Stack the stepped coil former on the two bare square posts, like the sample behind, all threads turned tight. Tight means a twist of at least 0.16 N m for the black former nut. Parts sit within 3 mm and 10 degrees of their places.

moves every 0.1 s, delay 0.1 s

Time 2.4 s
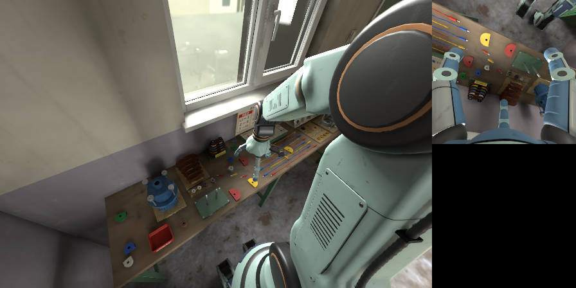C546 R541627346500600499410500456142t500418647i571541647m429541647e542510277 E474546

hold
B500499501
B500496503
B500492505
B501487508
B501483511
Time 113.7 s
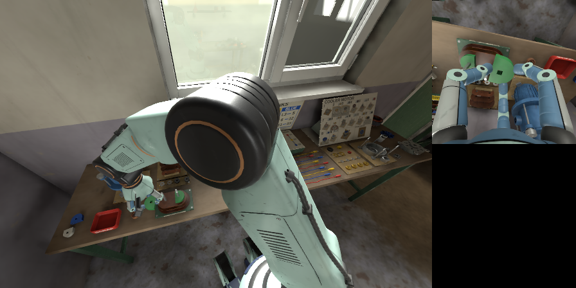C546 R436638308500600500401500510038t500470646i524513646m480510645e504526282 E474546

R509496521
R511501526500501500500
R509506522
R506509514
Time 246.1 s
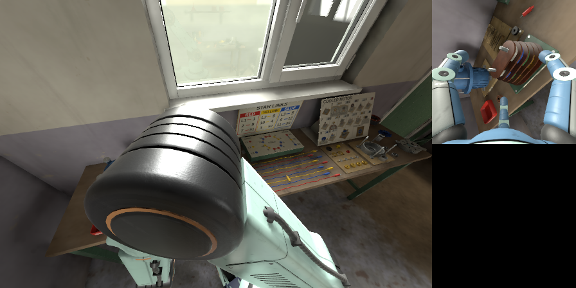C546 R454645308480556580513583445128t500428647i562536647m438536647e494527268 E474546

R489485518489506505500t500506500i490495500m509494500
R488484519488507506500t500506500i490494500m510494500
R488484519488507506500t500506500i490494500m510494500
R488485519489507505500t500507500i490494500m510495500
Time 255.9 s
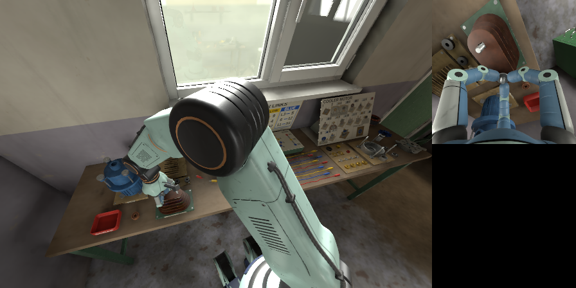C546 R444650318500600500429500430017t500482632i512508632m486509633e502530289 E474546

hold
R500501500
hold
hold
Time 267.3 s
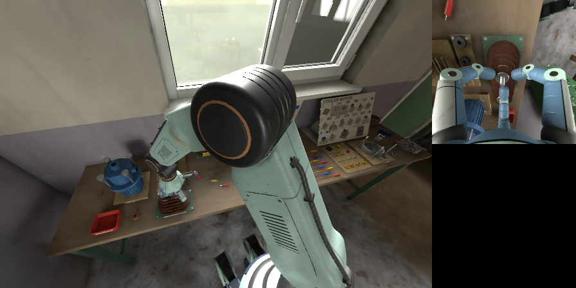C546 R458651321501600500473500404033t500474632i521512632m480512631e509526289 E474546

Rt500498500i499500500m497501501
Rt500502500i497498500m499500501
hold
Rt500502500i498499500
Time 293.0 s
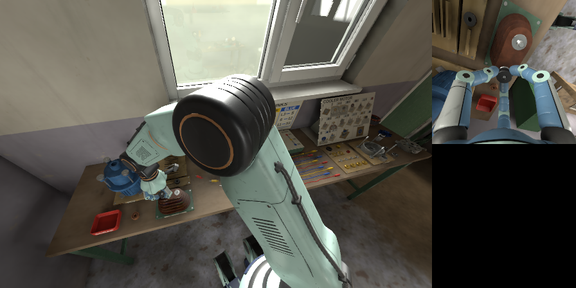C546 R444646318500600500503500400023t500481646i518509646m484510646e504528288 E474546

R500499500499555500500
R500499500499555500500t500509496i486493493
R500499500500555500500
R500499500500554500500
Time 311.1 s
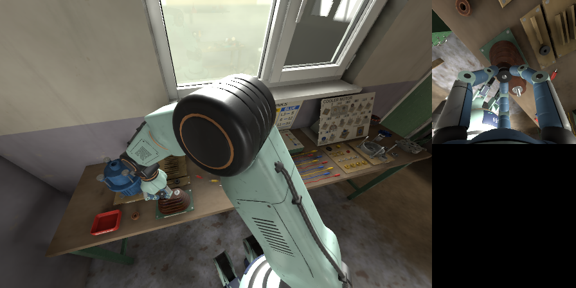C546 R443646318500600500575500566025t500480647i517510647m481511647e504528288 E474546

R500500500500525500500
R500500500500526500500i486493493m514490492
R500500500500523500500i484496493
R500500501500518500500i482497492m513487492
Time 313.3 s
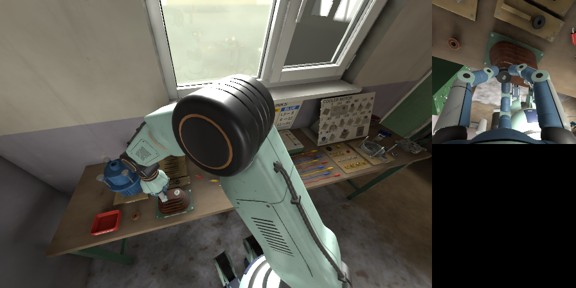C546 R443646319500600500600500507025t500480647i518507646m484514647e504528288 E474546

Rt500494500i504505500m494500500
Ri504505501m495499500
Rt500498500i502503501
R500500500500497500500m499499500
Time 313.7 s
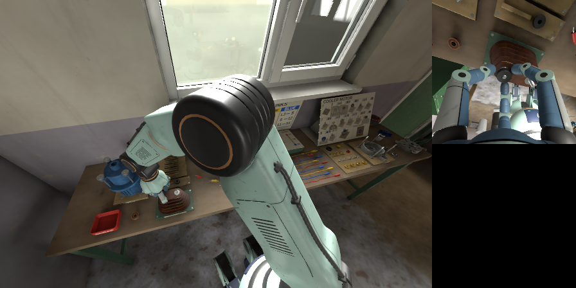C546 R443647319500600500600500507036t500474647i522512646m478514647e504528288 E474546

R500500500500482500500
R500500500500466500500t500505500i495498500m504497500
R500500500500459500500
R500500500500460500500t500505500i495498500m504497500
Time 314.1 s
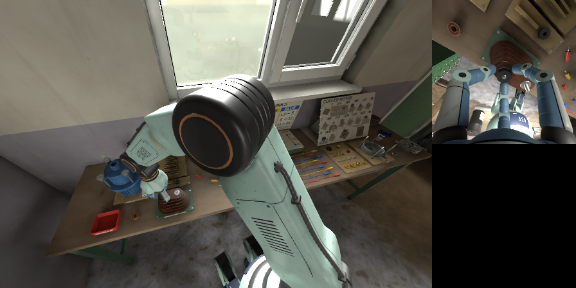C546 R443647318500600500591500541032t500477647i521512647m479512647e504528288 E474546

R500500500500476500500t500505500i495497500m504497500
R500500500500492500500t500505500i495497500m501500500
Rt500501499i498499499m502499499
R500500500500500500500t500506497i491495495m510495495
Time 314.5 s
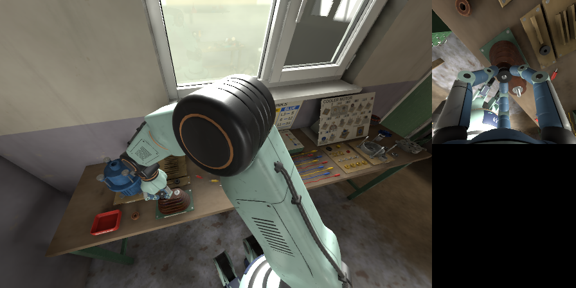C546 R443646318500600500575500566025t500480647i517510648m481511647e504528288 E474546

R500500500500502500500t500511494i486491491m516491492
R500500500500513500500i486491492
R500500500500525500500
R500499500500527500500i485494493
R500499500500522500500i484496493m513490493
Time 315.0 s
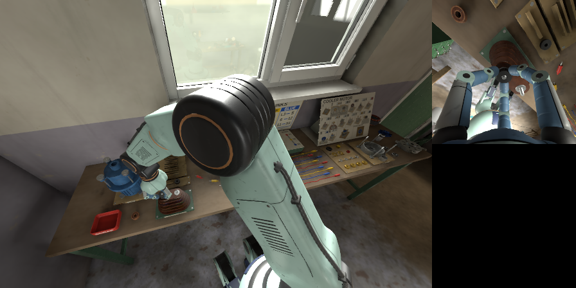C546 R443647318500600500587500550023t500482646i518507646m483511646e504528288 E474546

R500499500500518500500t500511495i482497492m513488492
R500499500500514500500t500512494i480496490m514486491
R500500500500511500500t500514494i478495489m515484490
R500500500500509500500t500514493i477495488m515483489
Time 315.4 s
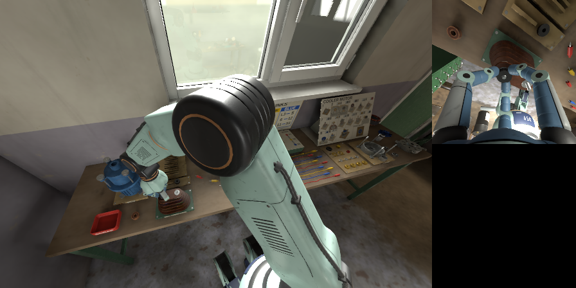C546 R444647318500600500597500524022t500482646i518507646m485513646e504528288 E474546

R500499500500507500500i477496489m514482489
R500499500500506500500i476497489m513481489
R500499500500506500500
R500499500500505500500i476498489m513480489
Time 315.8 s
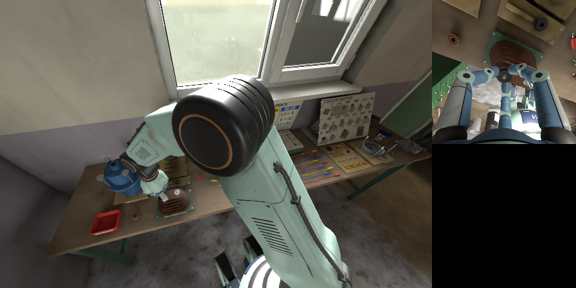C546 R443647318500600500599500513022t500482646i518506646m486513646e504528288 E474546

R500500500500504500500
R500500499500503500500i476499489m513478489
hold
Ri476501489m512477488
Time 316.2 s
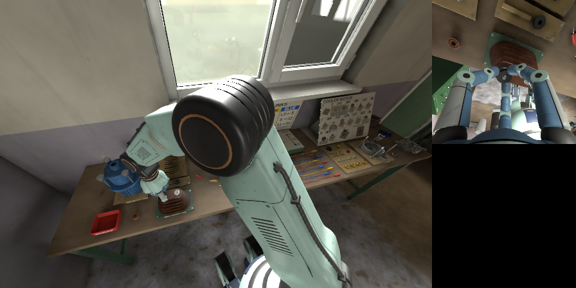C546 R443647319500600500600500508021t500482646i517506646m485513646e504528288 E474546

hold
Ri476501489m512476488
R500500499t500511495i483496492m513484491
Rt500504499i494499498m504494498
Rt500499500i501500500m500501500
Rt500497500i503502500m498502500
R500500499t500496500i504502500m496502500
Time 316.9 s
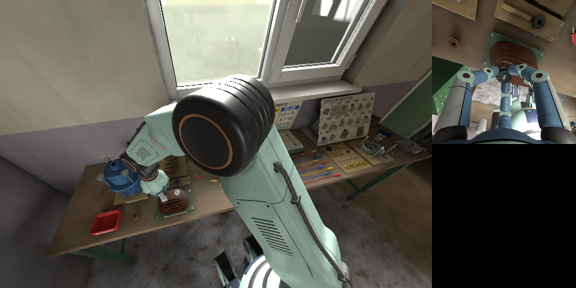C546 R443646319500600500600500507025t500480646i518507646m484514647e504528288 E474546

hold
Rt500498500
Rt500498500i501502500m498499500
R500500500500497500500i501503500
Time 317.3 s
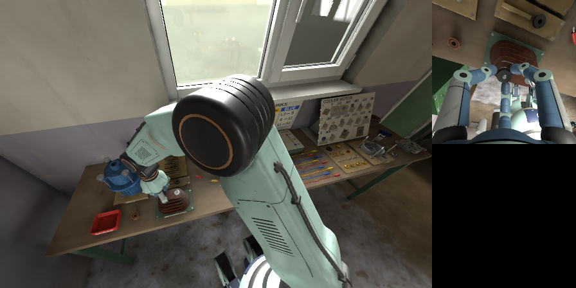C546 R443646318500600500600500507032t500477646i521509646m480515647e504528288 E474546

R500500500500482500500t500498500m498498500
R500500500500466500500t500504500i496499500m503496500
R500500500500459500500i496499500
R500500500500461500500m504497500
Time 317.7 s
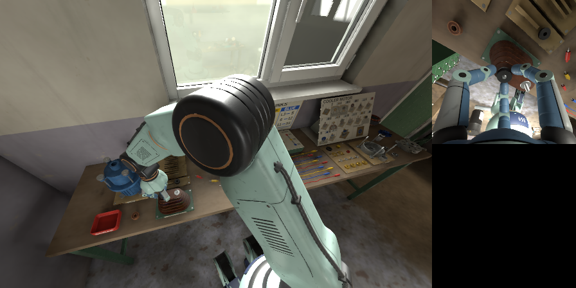C546 R443646318500600500591500541031t500477646i520511646m480512647e504528288 E474546

R500500500500476500500t500504500i496498500m504497500
R500500500500492500500t500504500m501500500
Rt500499500i499499500m502499499
Rt500505497i492495496m510495495
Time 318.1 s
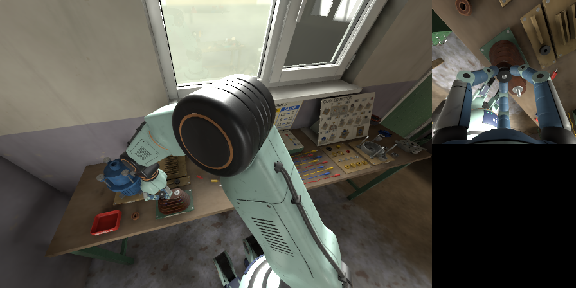C546 R443646318500600500575500566025t500480647i518510647m481510647e504528288 E474546

R500500500500502500500t500510495i486492492m516492492
R500500500500513500500t500511495m516492492
R500500500500525500500
R500500501500526500500i486494493m514491493
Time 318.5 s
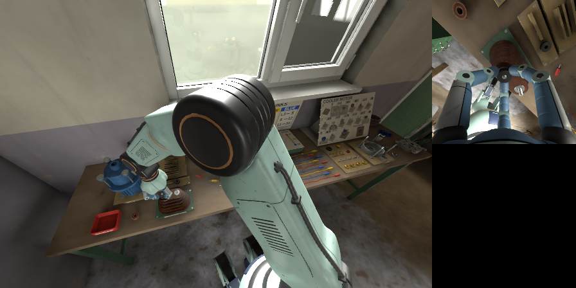C546 R444647318500600500584500555023t500481646i518508646m483510646e504528288 E474546

R500499501500522500500i485496493m513490493
R500499500500518500500i484497493m512489493
R500500500500515500500t500511495i482497492m513487492
R500500500500512500500t500513494i480496490m514484490
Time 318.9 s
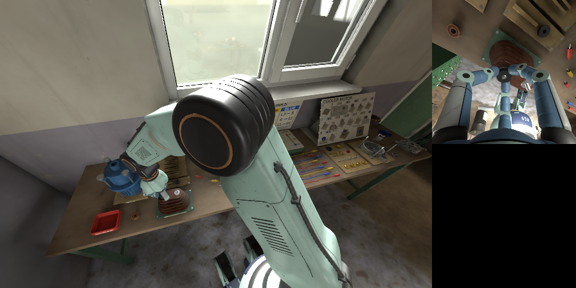C546 R444647318500600500597500526022t500481646i518507646m485513646e504528288 E474546

R500499500500509500500t500514493i478496489m515482489
R500499500500507500500
R500500500500506500500i478497490m514481489
R500500500500505500500
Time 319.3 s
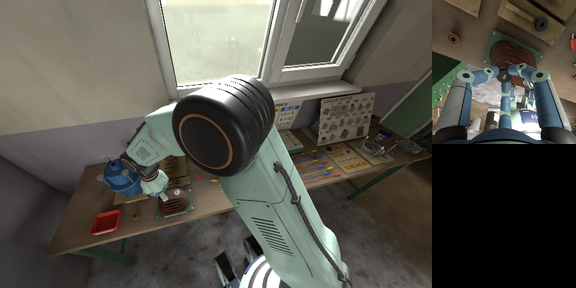C546 R444647318500600500599500514022t500482645i518506645m486513646e504528288 E474546

R500499500500505500500i477498490m513480489
R500499500500504500500
R500500500500503500500i477499489m513479488
Ri477500489m512478488
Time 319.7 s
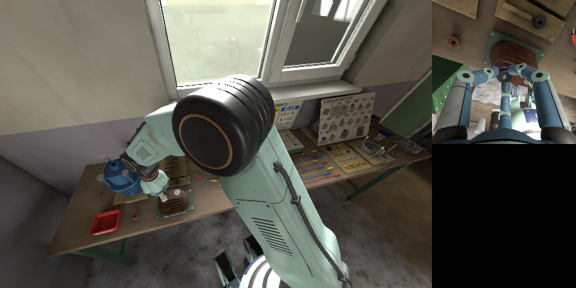C546 R444647318500600500600500508022t500481646i518506646m486513646e504528288 E474546

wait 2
Rt500507497i489498496m508490495
Rt500501500i500499500m501500500
Rt500498500i502501500m499501500
Rt500496500i503502500m497502500
R500500500i502502500
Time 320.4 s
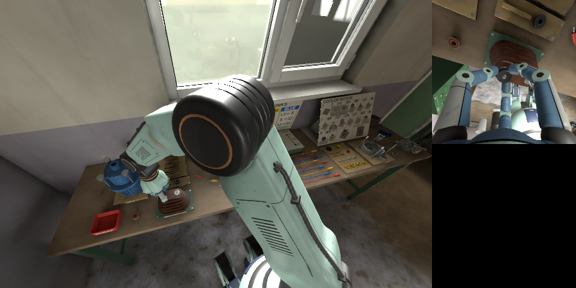C546 R443646318500600500600500507026t500479646i520507646m484514646e504528288 E474546

Ri502502500
Rm497500500
Rt500499500i501503500m497499500
R500500500500491500500t500498500m497499500
R500500500500474500500t500498501i501503501
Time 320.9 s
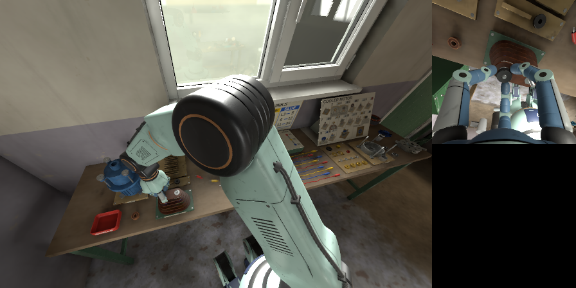C546 R444646318500600500600500509032t500476646i522510646m480514646e504528288 E474546

R500500500500462500500t500503501i496500501m503496501
R500500500500457500500m503497500
R500500500500467500500t500505500i495498500m504497500
R500500500500484500500t500506500i495497500m505497500
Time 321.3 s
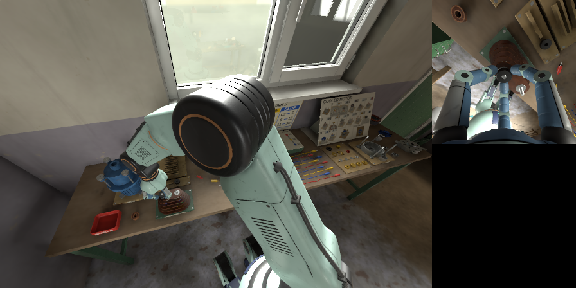C546 R444646318500600500580500560028t500478647i519511647m481511647e504528288 E474546

Rt500506500i495497500m501499500
Rt500503499i495497498m504497498
Rt500509495i488493493m512493493
R500500500500508500500t500515492i481489488m520488488
R500500500500520500500t500516491i480488487m521488487
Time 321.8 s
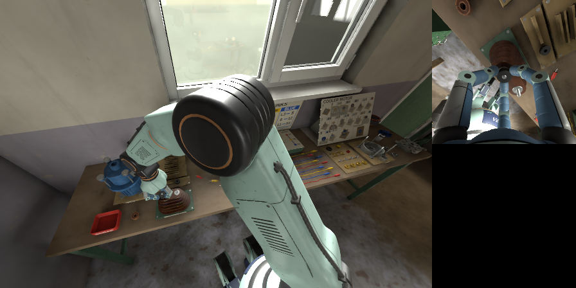C546 R443646318500600500575500566024t500481647i517510647m482510647e504528288 E474546

R500500500500526500500i480490488m519488488
R500499500500525500500t500515492m518486488
R500499500500521500500t500510496i484498493m511488493
R500499500500517500500t500511495i481498492m513486492
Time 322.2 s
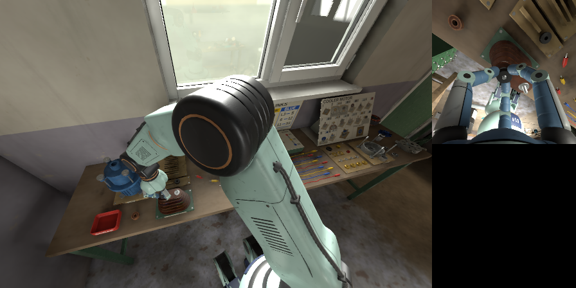C546 R443647318500600500592500538022t500482646i518505646m485513646e504528288 E474546

R501499500500513500500t500512494i478498490m514483490
R500499500500510500500t500515493i476497488m515482489
R500499500500508500500
R500499500500506500500i476498488m514481489
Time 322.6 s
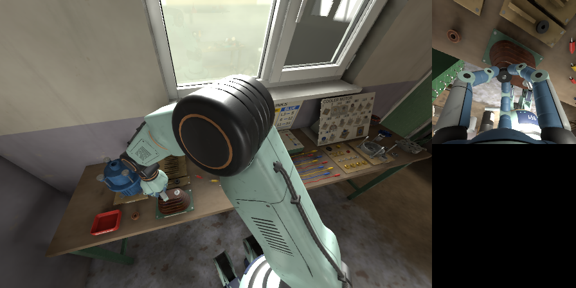C546 R444647318500600500598500518022t500482646i518506646m486513646e504528288 E474546

R500500500500505500500
R500500500500505500500
R500499500500505500500i475500488m513480489
R500499500500504500500
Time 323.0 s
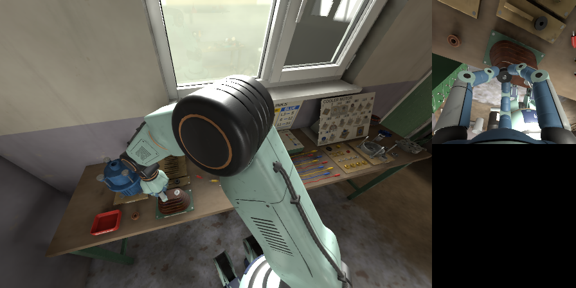C546 R443647319500600500599500511022t500482646i518506646m485513646e504528288 E474546

Ri476500489m513479489
hold
Ri477499489m513477488
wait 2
Rt500508497i489498496m509490495
R500500498t500501500i500499500m501500500
Rt500498500i502501500m498501500
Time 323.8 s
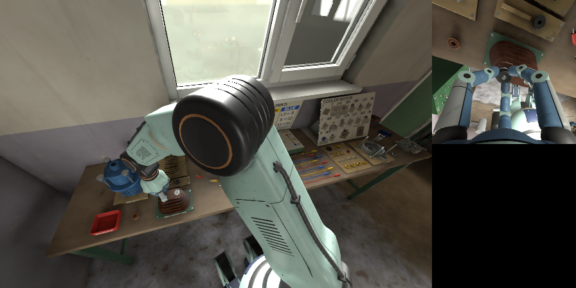C546 R443646319500600500600500508022t500482646i516508646m484513646e504528288 E474546

R500500499500501500500t500496500i503503500m496501500
Rt500496499i502503499m495501499
Rm497501500
Ri501501500m499501500
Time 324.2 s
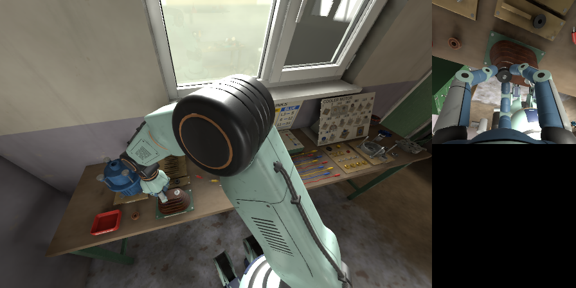C546 R443646319500600500600500507029t500478646i520509646m481514646e504528288 E474546

Rt500498500i501501500m499500500
R500500500500490500500i502502501m499499501
R500500500500473500500m498498501
R500500500501461500500t500504501i497499501m502496501
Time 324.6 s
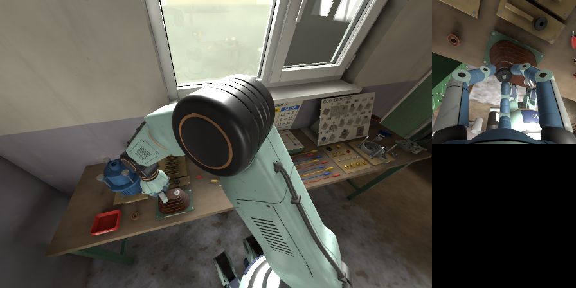C546 R443646318500600500598500518034t500475646i521511646m479515646e504528288 E474546

R500500500501458500500t500504501m504496500
R500500500500467500500t500504500i496498500m505496499
R500500500500485500500t500506500i495498500m505496500
R500500500500496500500i495498500m501499500
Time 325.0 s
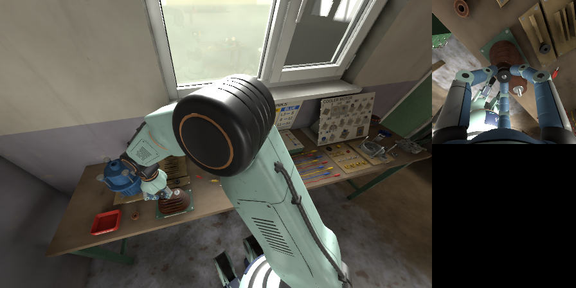C546 R444646319500600500576500565027t500479647i518510647m481511647e504528288 E474546

Rt500501499i498499499m502499499
Rt500506496i491495495m510494494
R500500500500508500500t500511494i485491491m517491491
R500500500500521500500m516491492
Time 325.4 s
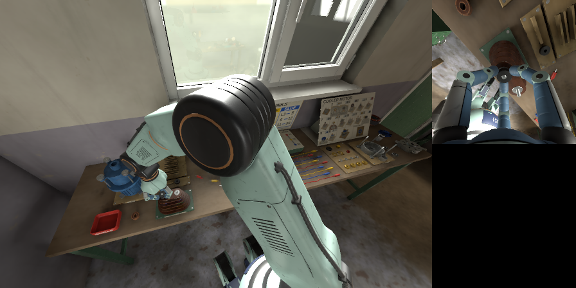C546 R444647318500600500576500565024t500481646i517509647m482510647e504528288 E474546

R500500500500526500500
R500499500500524500500i485495493m513489493
R500499500500521500500i483497493
R500499500500517500500t500512494i480497491m513486491
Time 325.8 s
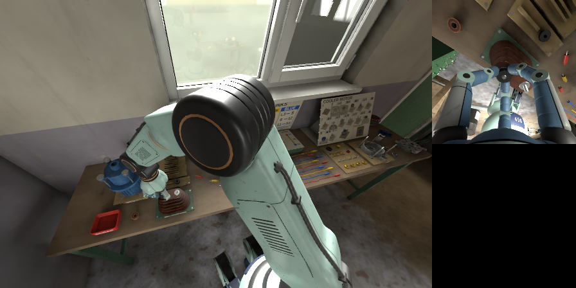C546 R444647318500600500594500535023t500481646i518506646m485512646e504528288 E474546

R500500500500513500500t500513494i478497490m515484490
R500500500500510501500t500515493i477496488m516482488
R500499500500508501500i476497488
R500499500500506500500m515481489
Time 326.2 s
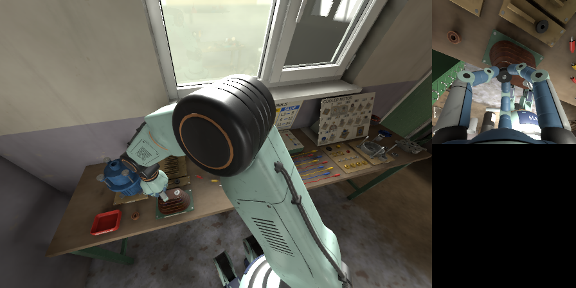C546 R444647318500600500599500517022t500482646i518505646m486513646e504528288 E474546

R500499500500505500500i476498489m514481489
R500500500500505500500
R500500500500505500500i475499489m514480489
R500499500500504500500
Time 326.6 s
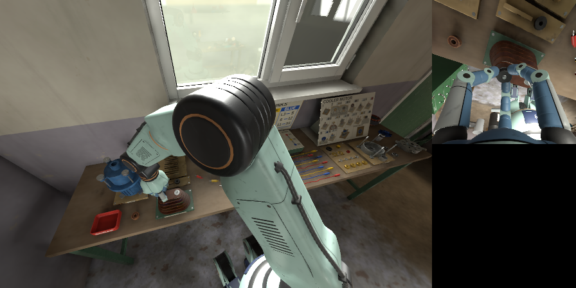C546 R443647319500600500600500510022t500482646i518505646m486513646e504528288 E474546

Ri476500489m513478488
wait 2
Rt500508497i489497495m509491495
Rt500501500i500499500m501500500
Rt500498500i502501500m498501500
Rt500496500i503502500m496501500
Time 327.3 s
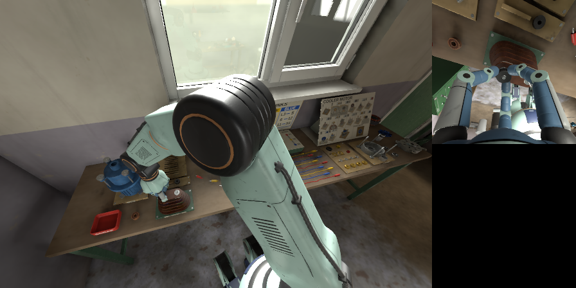C546 R444646319500600500600500507023t500481646i518506646m485514646e504528288 E474546

Rt500495500i503503500m495501500
Rt500497500m497501500
Ri502502500m498501500
Rt500499500i501503500m498499500
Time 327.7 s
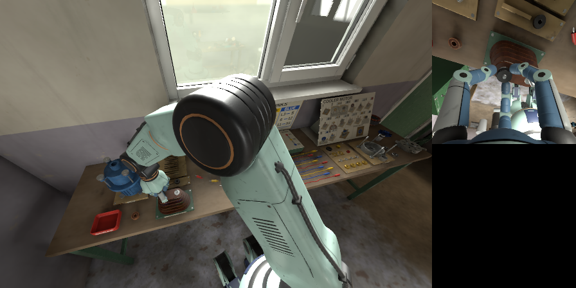C546 R443646318500600500600500507032t500476646i521509646m481515647e504528288 E474546

R500500500500491500500i501503500m498498500
R500500500500473500500m498498500
R500500500500461499500t500505500i495499500m503496500
R500500500500458499500t500505500i496499500
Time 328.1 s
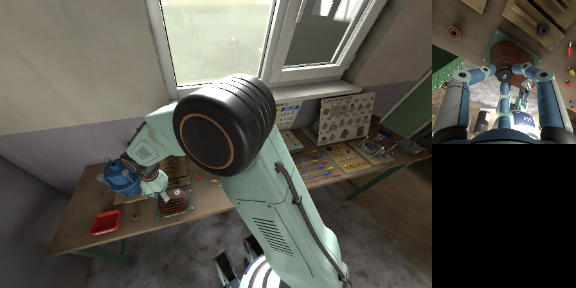C546 R444646318500600500594500533034t500475647i522512646m479514647e504528288 E474546

R500500500500468500500t500505500i496499500m504497500
R500500500500485500500t500505500i496498500m504497500
R500500500500496500500t500501500i496498500m500499500
Rt500501499i499500499m502499499
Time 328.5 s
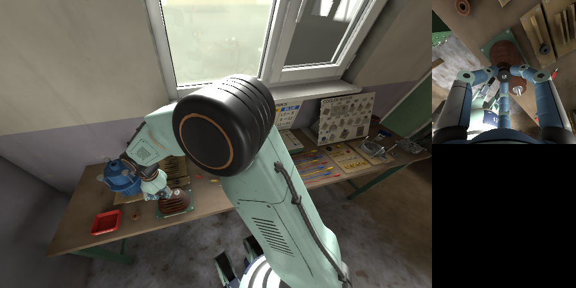C546 R443646318500600500575500566025t500480647i518510647m482511647e504528288 E474546

Rt500507497i492495496m510495495
R500501500500508500500t500512495i487492493m516491492
R500500500500520500500t500512495i486492493
R500500501500526500500
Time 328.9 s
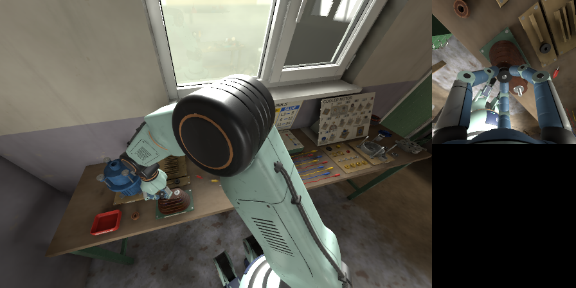C546 R443647318500600500581500559023t500481646i518509646m483511646e504528288 E474546

R500500501500525500500i485495493m513490493
R500500500500520500500m513489493
R500500500500516500500t500512495i483497493m513487492
R500500500500513500500t500513494i481497492m513485491
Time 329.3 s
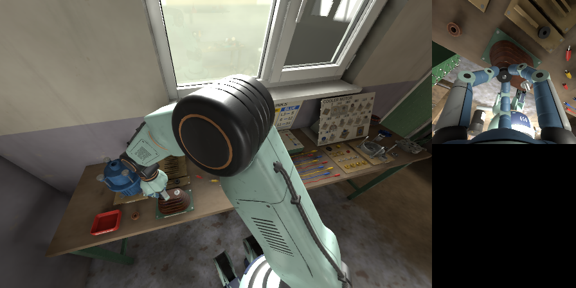C546 R443647318500600500596500528022t500482646i518506646m485513646e504528288 E474546

R500500500500510500500t500515493i479496490m514482490
R500500500500508500500t500515492i478496489m515481489
R500500500500506500500i477497489
R500500500500505500500i477498489m514480489
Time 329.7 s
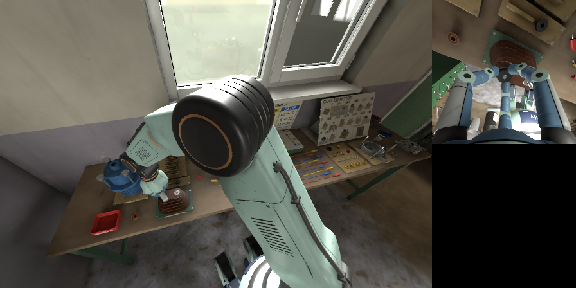C546 R443647318500600500599500515022t500482646i518506646m486513646e504528288 E474546

R500499501500505500500
R501499501500505500500
R500500500500504501500i476499489m513479488
R500500500500503500500
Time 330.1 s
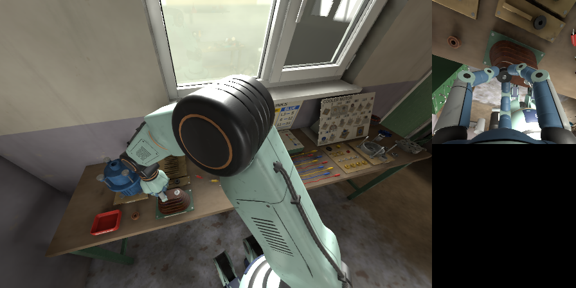C546 R444647319500600500600500509022t500482646i517506645m485513646e504528288 E474546

Ri477501489m513477488
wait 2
Rt500508497i490498496m509490495
Rt500501500i501499500m501500500
Rt500498500i503500500m499501500
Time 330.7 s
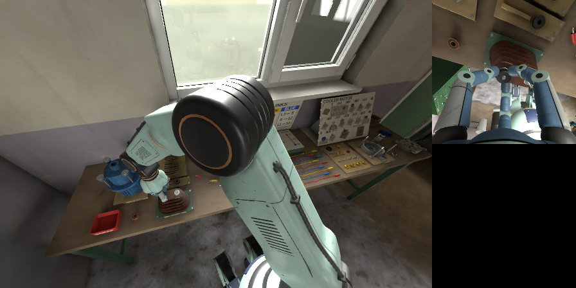C546 R443647319500600500600500507022t500481646i516507645m484513646e504528288 E474546

R500500499t500496500i503502500m496501500
Rt500496500i503502500m496501500
Rt500497500i502502500
Rm498501500
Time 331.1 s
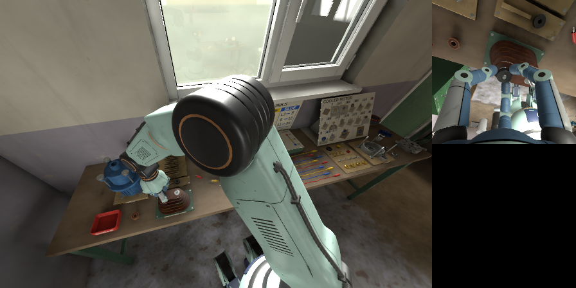C546 R444646319500600500600500507030t500477647i520508646m481515647e504528288 E474546

Rt500498500i501503501m498499500
R500500500500490500500i501503501m498498500
R500500500500473500500i501503501m498498500
R500500500500461500500t500505500i496499500m503496500
R500500500500458500500t500505500
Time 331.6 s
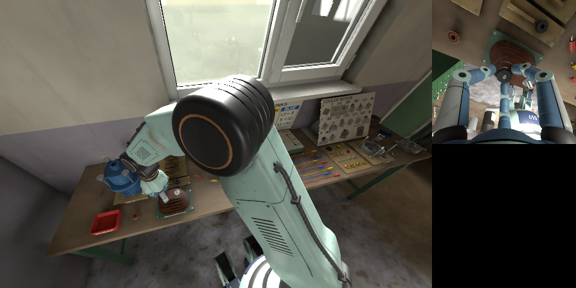C546 R443646318500600500597500525034t500475647i522511646m479514647e504528288 E474546

R500500500500468500500t500505500m504497500
R500500500500484500500t500505500i496498500m504497500
Rt500501500i496498500m501500500
Rt500503499i497498499m505498498
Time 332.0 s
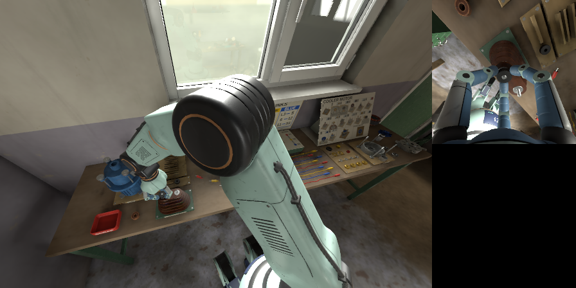C546 R443646318500600500576500566026t500480647i518510646m481511647e504528288 E474546

Rt500509495i489494494m513493493
R500500500500507500500t500512494i486492492m516491491
R500500500500520500500
R500500500500526500500m514491493
